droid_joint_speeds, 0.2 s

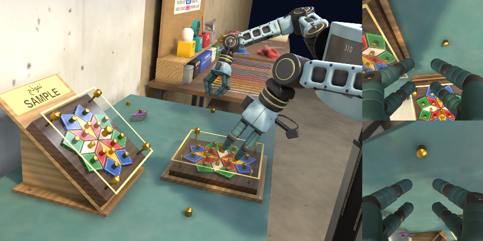R joints 49 108 -75 100 -55 53 17, 362 -500 95, 27 33 -90, -77 64 0, 25, tips 18 -21 131, 19 21 131, -19 21 131, -19 -21 131. L joints 112 75 -115 133 -101 61 120, 436 211 174, 36 -21 -91, 50 86 0, 20, tips 18 18 131, 19 -18 131, -19 -18 131, -19 18 131. Torso joints 714. Base. Camera 659 967 522, -11 -93 -36, -99 8 10

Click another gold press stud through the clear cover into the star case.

[-0.10, -0.20, -0.19, -0.16, 0.06, -0.25, -0.18, 0.78, 0.000, 0.000, 0.000, 0.000, 0.000, 0.000, 0.000, 0.000, 0.000, 0.000, 0.000, 0.000, 0.00, 0.01, 0.00, 0.01, 0.00, 0.00, 0.00, 0.82, 0.000, 0.000, 0.000, 0.000, 0.000, 0.000, 0.000, 0.000, 0.000, 0.000, 0.000, 0.000, 0.000, 0.000, 0.000, 0.00]
